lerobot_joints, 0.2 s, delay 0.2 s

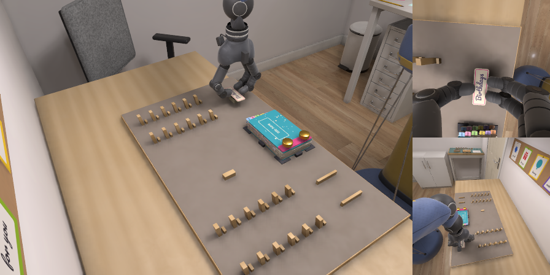R joints 120 47 -128 113 -68 12 -29, 706 -324 42, 1 0 -100, -100 -1 -1, 19, tips 0 -23 158, 15 19 160, -15 19 160. Torso joints 619. Base. Camera 1160 328 571, -35 -66 -67, -87 50 -3
{"j1.pos": 120.3, "j2.pos": 46.8, "j3.pos": -128.5, "j4.pos": 113.2, "j5.pos": -68.0, "j6.pos": 11.8, "j7.pos": -28.8, "grip.pos": 13, "thumb_x.pos": 0.0, "thumb_y.pos": -22.8, "thumb_z.pos": 158.4, "index_x.pos": 15.2, "index_y.pos": 19.2, "index_z.pos": 160.1, "middle_x.pos": -15.2, "middle_y.pos": 18.7, "middle_z.pos": 160.3, "t1.pos": 618.8, "forward.pos": 0.0, "left.pos": 0.0, "turn_left.pos": 0.0}

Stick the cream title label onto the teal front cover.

{"j1.pos": 121.7, "j2.pos": 45.1, "j3.pos": -126.3, "j4.pos": 113.6, "j5.pos": -69.8, "j6.pos": 14.1, "j7.pos": -26.7, "grip.pos": 11, "thumb_x.pos": 0.0, "thumb_y.pos": -21.8, "thumb_z.pos": 158.4, "index_x.pos": 15.2, "index_y.pos": 17.3, "index_z.pos": 158.9, "middle_x.pos": -15.2, "middle_y.pos": 17.7, "middle_z.pos": 159.9, "t1.pos": 618.8, "forward.pos": 0.0, "left.pos": 0.0, "turn_left.pos": 0.0}
